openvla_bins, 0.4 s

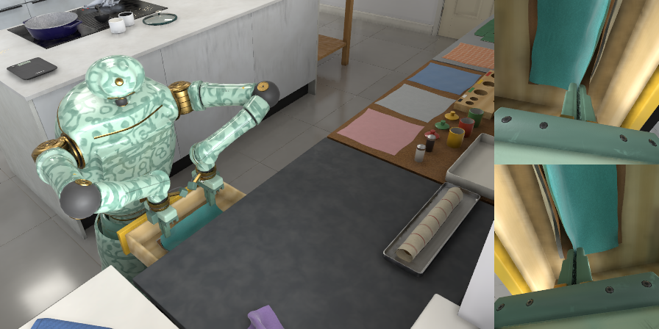R -266 225 1419, 6 81 59, 73 37 -58, 3. L -129 130 1530, 6 80 60, -73 -37 57, 3. Base. Camera 1734, -6 -80 -60

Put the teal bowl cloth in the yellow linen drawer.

120 128 139 128 128 128 13 120 127 138 128 128 128 13 128 128 128
